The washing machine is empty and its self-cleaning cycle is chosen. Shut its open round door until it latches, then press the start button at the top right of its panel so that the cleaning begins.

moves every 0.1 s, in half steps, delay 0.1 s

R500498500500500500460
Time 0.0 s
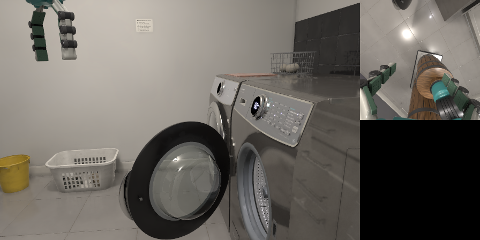C513 R438500384500600500574500433115

R501508512502502500460
R500526530504504498460
R501544554504506496500
R500558572506508494460
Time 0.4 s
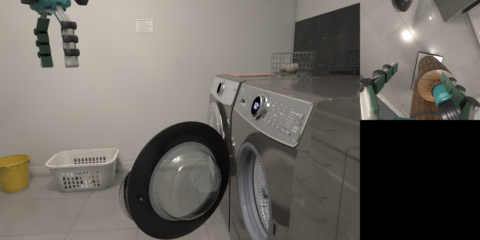C513 R438505390501600502572500431098

R500564584508508492460
R499566586508508492460
R495566588508510492460
R493566591508510492460
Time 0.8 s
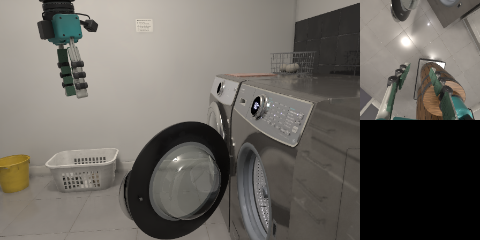C513 R438518406507600506569499427047

R491564591508508492460
R489564591508508492500
R489562591508508492500
R487562591508508494500
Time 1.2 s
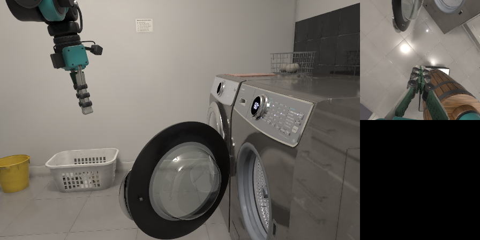C513 R436534429515598510563499422000

R485560591508508494500
R485560591508510492500
R485560591508510492500
R485560591508508492500
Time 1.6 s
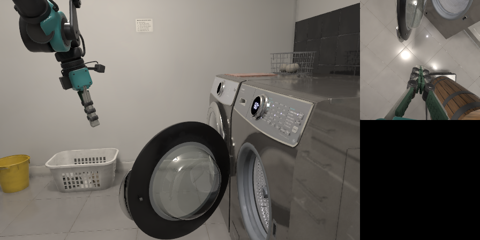C513 R433548449521597513557499418000

R485560591508508492500
R485558591508508492500
R487560591506508492500
R489560591506508492500
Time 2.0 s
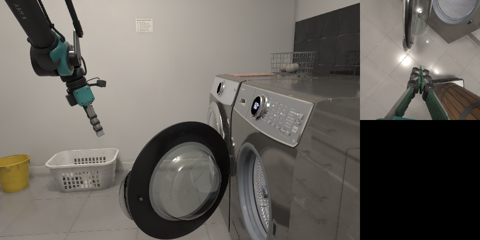C513 R430560466528595516553499415000

R491562591507508490500
R495562588507508490500
R497564588506508492500
R501566586506508492500
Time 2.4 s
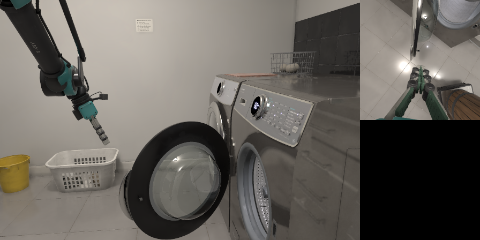C513 R428576488536592517546498411000

R504568584508508492500
R508570584508506492500
R514572581505506490500
R518574577505508490500
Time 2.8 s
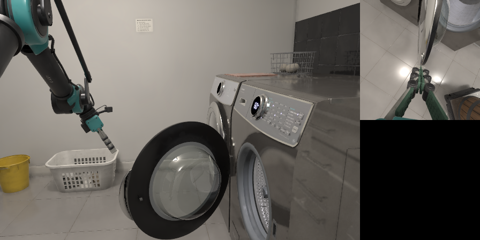C513 R430590505542589518542499409000

R526576573508508492500
R534578568508506492500
R541572552506506492500
R542562532504506492500
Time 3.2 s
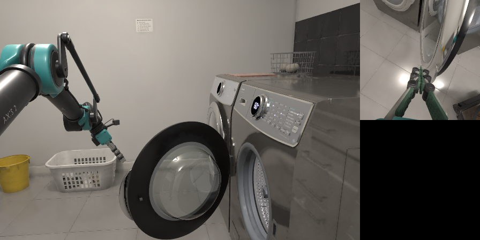C513 R435608520549585519536499407000

R542544506504504494500
R535524482504502496500
R532508460504504496500
R531498448504504494500
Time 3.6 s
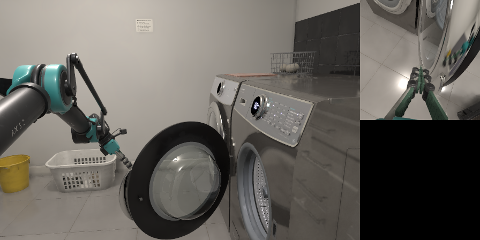C513 R444617519554582519533500406000

R535496436504504494500
R542496426502506494500
R552496415502508492500
R559496409501508490500
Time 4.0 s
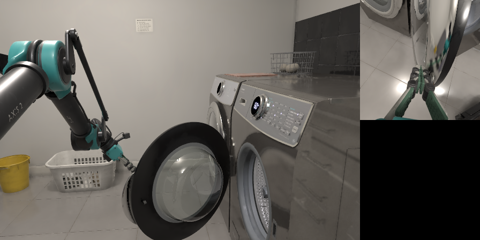C513 R452617506558579519530501405000

R567496406501508490500
R573496408501510490500
R578496414501510490500
R580496418501510490500
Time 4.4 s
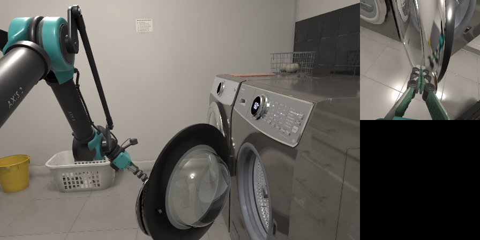C513 R467617487565574517525501403000

R586496421501508490500
R588498425501508488500
R592498429501510488500
R593498433501510488500
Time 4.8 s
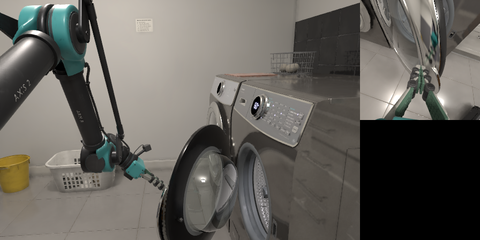C513 R485617470571569515520501402000

R597496437499510488500
R599496443499508490500
R603498446501508490500
R606498450501508488500
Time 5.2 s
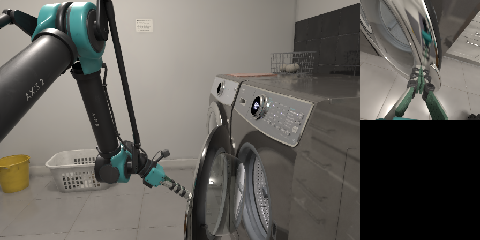C513 R506617458577563511514500401000

R606498456501508488500
R608498460501510488500
R608498466501508488500
R607498472499508488500
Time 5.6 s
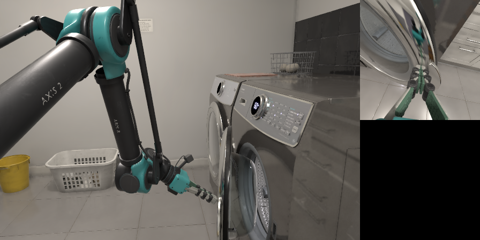C513 R529618449583556506507500400000

R597496479499508490500
R587498483500506492500
R572496490502504492500
R558498493502504492500
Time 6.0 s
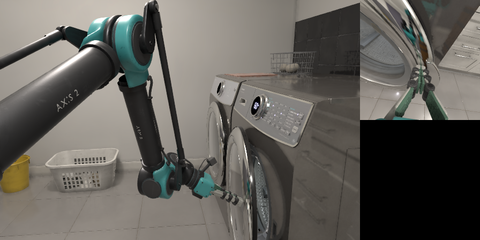C513 R549618445586550502503500400000

R544496496
R534496496500502496500
R528496497
R528496497
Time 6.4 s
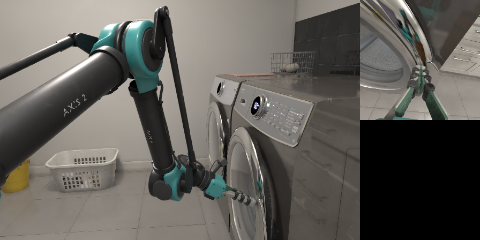C513 R558618444588547500501500400000

R530496496
R536496496
R540496496
R542496498
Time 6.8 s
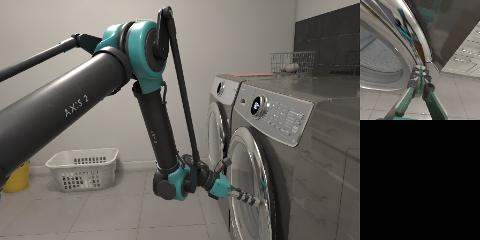C513 R561618444588548501501500400000

R540496498
hold
R500498498500500500500
hold
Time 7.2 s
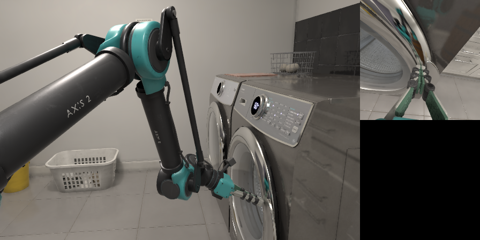C513 R564618444588548500501500400000

R502498498
hold
R504496498
R502496498
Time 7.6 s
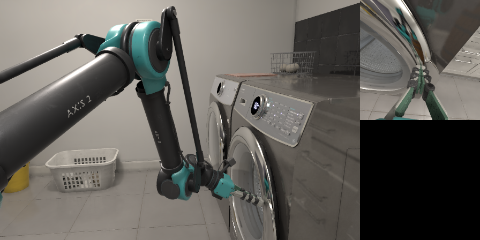C513 R564618444588548500501500400000

R500496498
R494492498
R478480497
R462460494500500498500
R455434488500500496500
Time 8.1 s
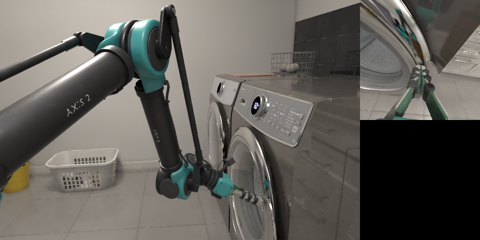C513 R562616443588548500500500400000

R465414482502500496500
R479400477502498494500
R493392476499498490500
R505390476499498488500
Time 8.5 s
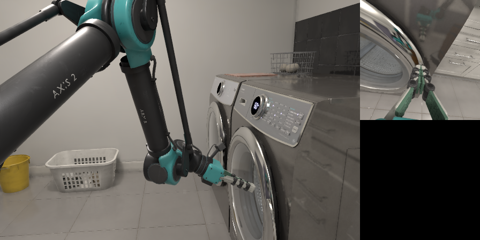C513 R555600440589546501501500400000

R515392477501498486500
R523392477501498486500
R527392479501498486500
R531394478501498486500
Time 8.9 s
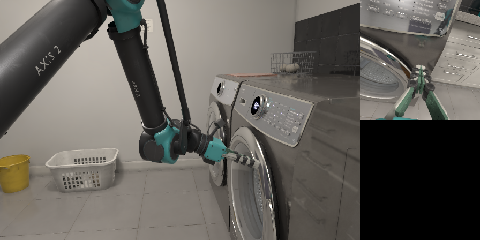C513 R557577436592538502503500400000

R537396480499498486500
R541396482499500488500
R545400484501500490500
R547410485502498492500
